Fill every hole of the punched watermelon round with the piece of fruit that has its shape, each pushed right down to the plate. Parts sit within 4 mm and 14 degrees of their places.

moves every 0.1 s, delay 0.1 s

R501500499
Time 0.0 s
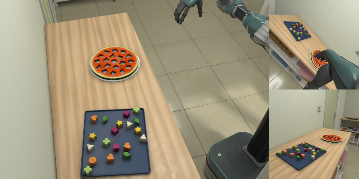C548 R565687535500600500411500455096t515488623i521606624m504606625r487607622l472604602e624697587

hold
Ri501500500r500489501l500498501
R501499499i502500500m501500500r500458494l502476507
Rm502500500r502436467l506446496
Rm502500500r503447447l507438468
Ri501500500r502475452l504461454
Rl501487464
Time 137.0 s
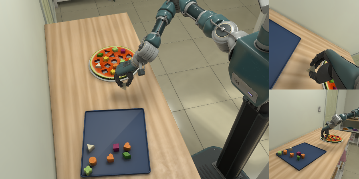C548 R486743485500600500401500512014t515532624i524561625m506561625r490542556l478542551e554668552

R484499551500512500500
R483498551500512500500e516492507
R484499551500512500500
R484499551500512501500
R484499551501512501500
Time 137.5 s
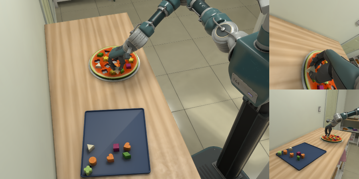C548 R477743513500600499406500534014t515532624i524561625m506561625r490542556l478542551e561663555

R483498551501512500500
R483498551501513500500
R484500551500513500500
R484501551500512500500t500508498i499496499
R484503550501511501500
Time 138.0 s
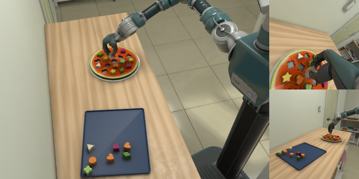C548 R467743540501600500416501554014t515532624i524561625m506561625r490542556l478542551e561663555

R485506544501509501500r500501500l500500499
R488509537501507500500t501509497i499495498m500496498
R493510524500504500500t501510497
R497510512t501511497i499494498m500494498
R500506504
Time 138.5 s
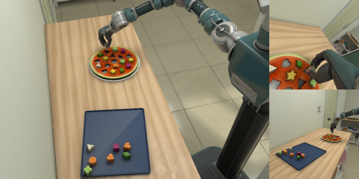C548 R460748560501600500424501565013t515533624i524561625m506561625r490543556l478542551e557666553

hold
hold
R501499499
hold
R501502499501501501500
R502505498
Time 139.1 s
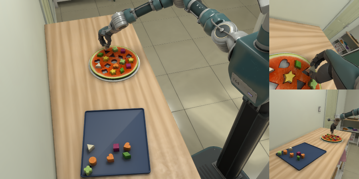C548 R460749561500600500424500565013t515533624i524561625m506561625r490543556l478542551e556667553

R502509498500501500500
R502510499
R502510500
R502510500
R501510499
